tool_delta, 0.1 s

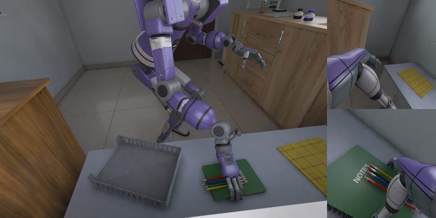R 229 655 367, 1 100 2, 14 2 -99, 96, tips 15 -37 106, 21 131 107, 4 131 108, -13 131 105. L 503 384 899, 0 64 -77, -100 6 5, 96, tips 15 12 123, 21 -106 124, 4 -106 125, -13 -107 122. Camera 657, -4 59 81, 100 7 0

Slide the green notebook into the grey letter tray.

R500500506496499500500t500500500i500499501m500500500r500500500 L500500500
